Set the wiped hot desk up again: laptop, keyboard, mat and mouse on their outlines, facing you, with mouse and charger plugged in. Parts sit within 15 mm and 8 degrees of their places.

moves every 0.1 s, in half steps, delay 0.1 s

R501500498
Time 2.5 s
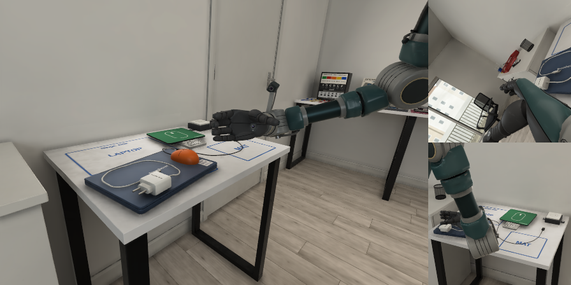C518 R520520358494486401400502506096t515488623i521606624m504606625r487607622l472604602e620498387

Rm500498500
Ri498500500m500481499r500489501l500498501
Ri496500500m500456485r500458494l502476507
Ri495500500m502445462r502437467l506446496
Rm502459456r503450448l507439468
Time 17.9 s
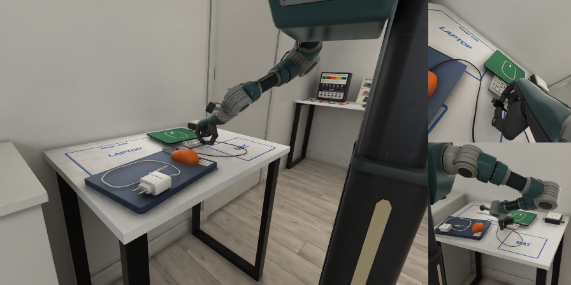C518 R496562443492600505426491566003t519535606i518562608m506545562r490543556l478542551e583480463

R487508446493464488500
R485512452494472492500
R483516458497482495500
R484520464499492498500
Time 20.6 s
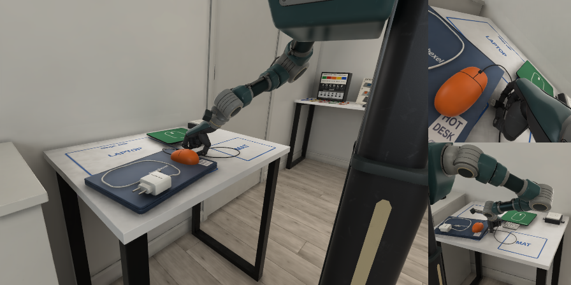C518 R490568428500600499411500545003t516535606i519562608m506545562r490543556l478542551e574486461

R499500498500510500500e494502500
R499500498500522500500e489510495
R499500496500528500500
R499498496500528500500
R501498496502518501500
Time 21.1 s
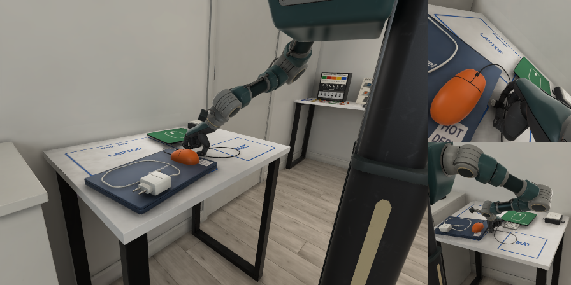C518 R490568427500600499418501558003t516535606i519562608m506545562r490543556l478542551e572489460

hold
R501500498
hold
hold
R501500498499500498500
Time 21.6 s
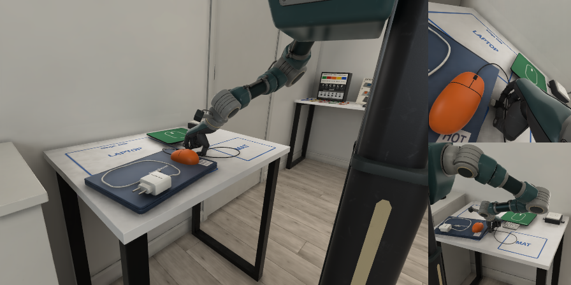C518 R490568427500600500422500562003t516535606i519562608m506545562r490543556l478542551e571489459

R497500495
R486498477
R475498457
R480500463
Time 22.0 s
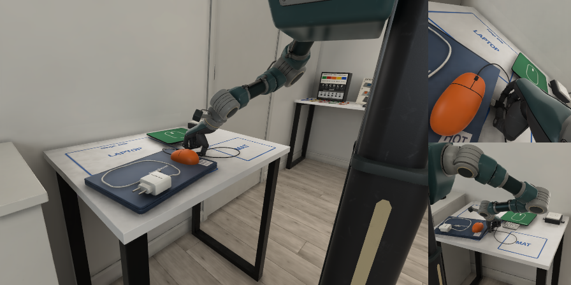C518 R489568426501600499422501562003t516535606i519562608m506545562r490543556l478542551e570490459

Rt507522484
R498500487
hold
R500500494
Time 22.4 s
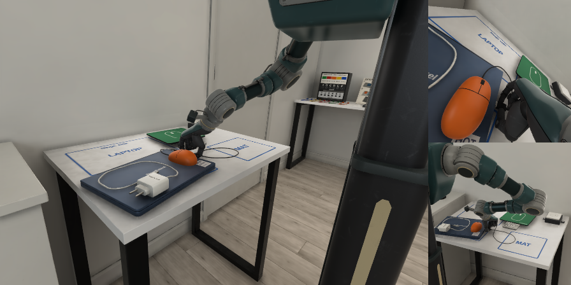C518 R486568422501600499422501562002t513536605i519562608m506545562r490543556l478542551e567493457

R501500496
R503500503
R506500508t508523484
R509498511
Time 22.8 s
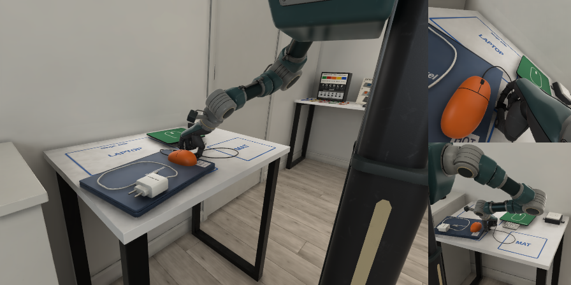C518 R486568422501600499421501562003t514535605i519561608m506545562r490543556l478542551e567493457

R508498509
hold
hold
hold
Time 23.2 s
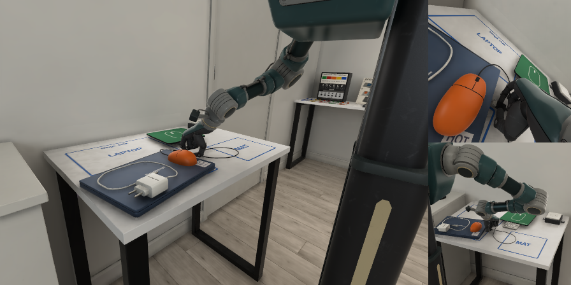C518 R487568424501600499421501562003t515535606i519561608m506545562r490543556l478542551e569492458

R501500496497496503500
R501500496494490505500e509484511
R501500496494488507500
R499500496494488507500
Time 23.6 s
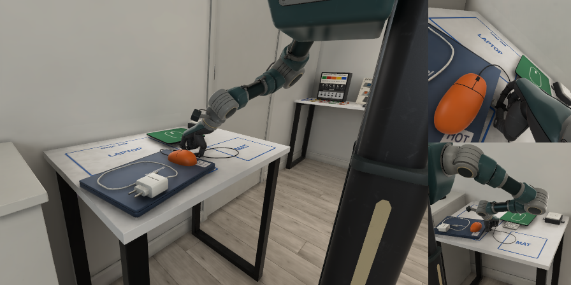C518 R487568424499600497419501559003t515535606i519561608m506545562r490543556l478542551e570490459

R499500496
Rt507524484i504477482
hold
hold
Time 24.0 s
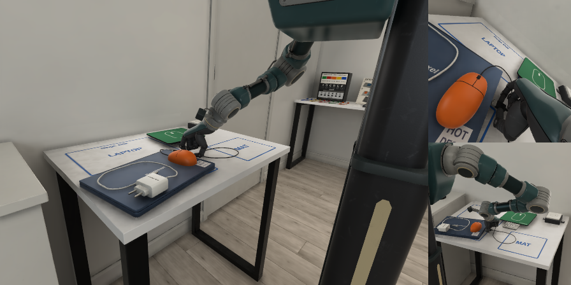C518 R487568423497600494417500555003t517535606i519561608m506545562r490543556l478542551e571489459

R499498496
R498498493
R497498491
R495500490
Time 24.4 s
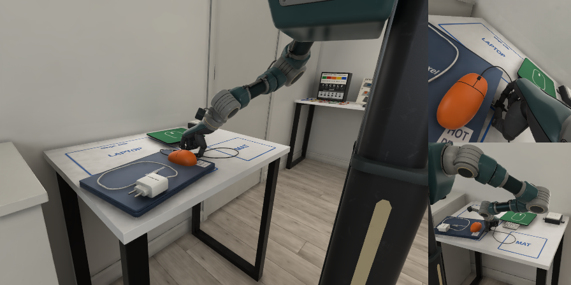C518 R487568423497600494417500555003t519535606i519561607m506545562r490543556l478542551e571489459

hold
R496498493
hold
hold
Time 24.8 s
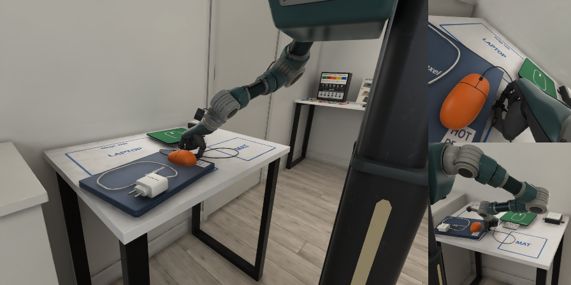C518 R486568422497600494417501555003t519535606i519561607m506545562r490543556l478542551e570490459

hold
hold
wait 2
R501498498500496500500
R498498499500492500500i505478484
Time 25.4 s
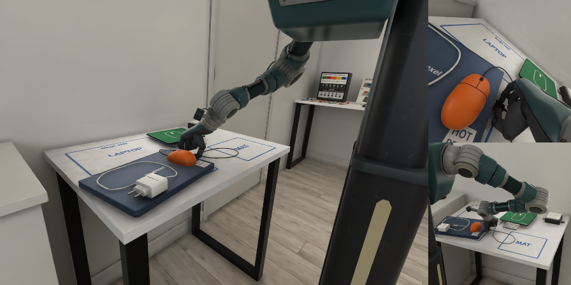C518 R486568422497600494417500555003t519535606i519561607m506545562r490543556l478542551e570490459

R497500497
R497500497
R497500495
hold
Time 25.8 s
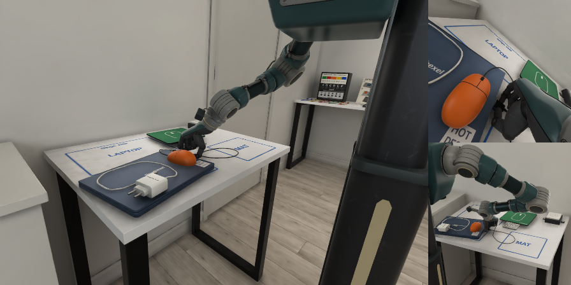C518 R486568422497600494415501552003t519534607i518561607m506545562r490543556l478542551e570489459

hold
R497498497500492500500
R495498494500486500500
R489498482
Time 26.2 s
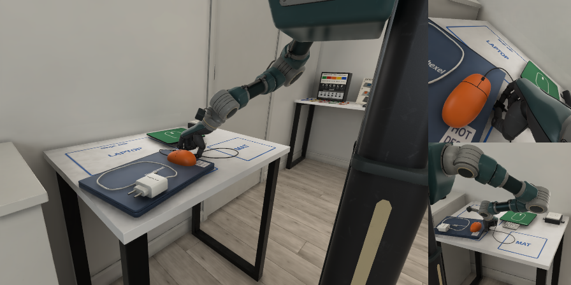C518 R485568422497600494413501549003t519534606i518561607m506545562r490543556l478542551e570489459

R482498468500500500500
R482498468
hold
hold
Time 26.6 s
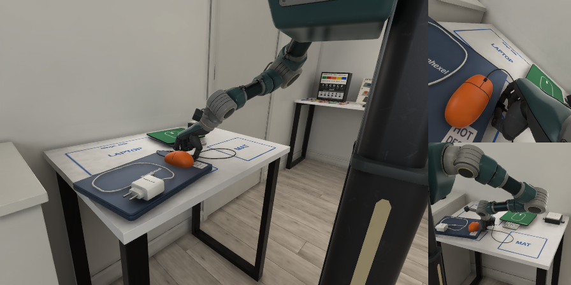C518 R483568418497600494412501548003t519535607i518561607m506545562r490543556l478542551e567491458

hold
hold
Rt502513492i503487493
Rt499500500i500499500
Rt500499500i500501500
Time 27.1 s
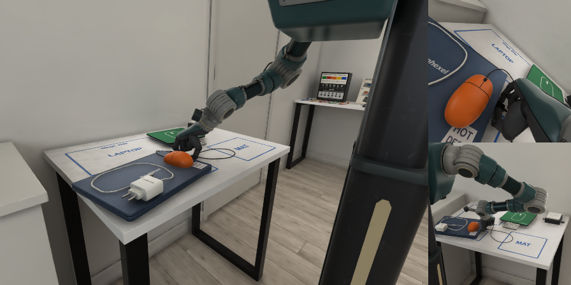C518 R483568418497600494412501548003t519535606i519561608m506545562r490543556l478542551e567491458

Rt500498500i499502500
R501500498t501498500i499502500
Rt500497501i499503500
Rt499494500i499505499m500499504r500498504l500499503
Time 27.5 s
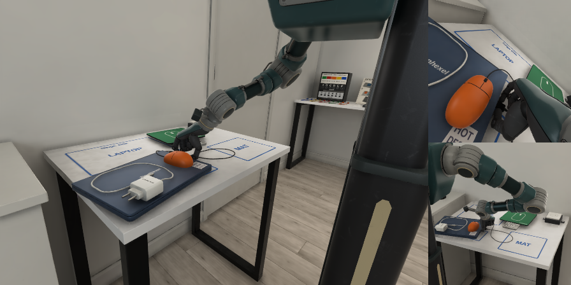C518 R483568418497600494412501548008t519532607i518564608m506545562r490543556l478542551e567491458

Ri500504500m500499506
Ri500502500m500500507r500498507l501498506
Rm500500506l500499503
R502496499t499494500i499505500m500500505l500500503
